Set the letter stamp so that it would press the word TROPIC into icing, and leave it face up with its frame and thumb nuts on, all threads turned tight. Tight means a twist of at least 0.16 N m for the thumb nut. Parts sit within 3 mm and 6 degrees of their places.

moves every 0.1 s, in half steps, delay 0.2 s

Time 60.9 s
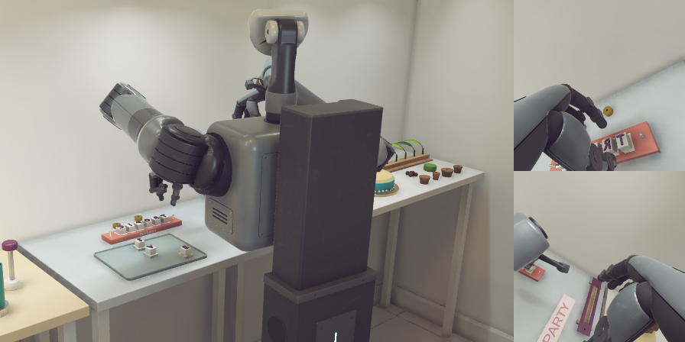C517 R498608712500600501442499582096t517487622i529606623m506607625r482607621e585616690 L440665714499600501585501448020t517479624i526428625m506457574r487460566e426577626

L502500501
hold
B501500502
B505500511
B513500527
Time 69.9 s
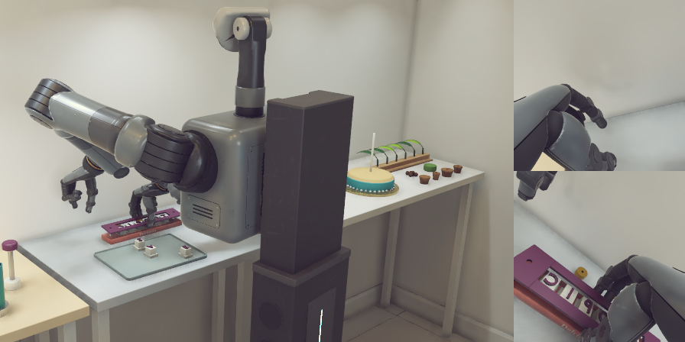C517 R423677707491599510433487573047t517515624i526578625m506578625r486543556e532631711 L384664687500600500594500465020t517479624i526428625m506457575r487460567e395572598

R495504504494500494500
R497506501488500488500
R499508502487500487500
R499510502490500489500
R500510500494500494500
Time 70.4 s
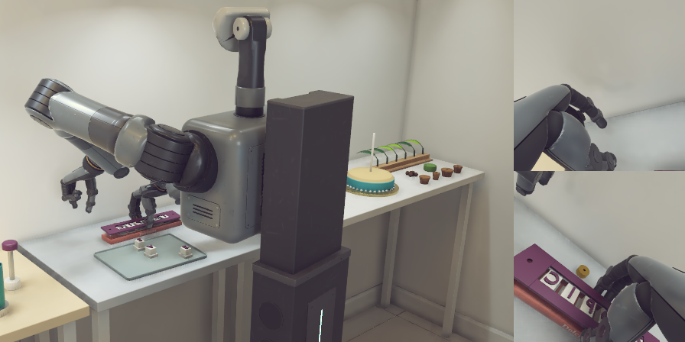C517 R423679708495600506432492573047t517515624i526578625m506578625r486543556e530631711 L383664687500600500594500465020t517479624i526428625m506457575r487460567e395572598

R501510498
R501510498e499498502
R500510500
hold
hold
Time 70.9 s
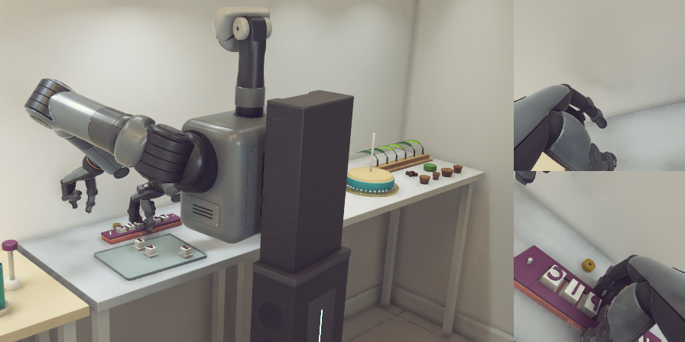C517 R423682708500600501432499573047t517515624i526578625m506578625r486543556e528630711 L383664687500600500594500465020t517479624i526428625m506457575r487460567e395572598

hold
Lt500501500i500498501m500500501
Lt500508501i501490502m500498512
Lt500520501i502478501m500489531
Lt500529499i502475499m500461546
Lt500526497i502477497m500441536
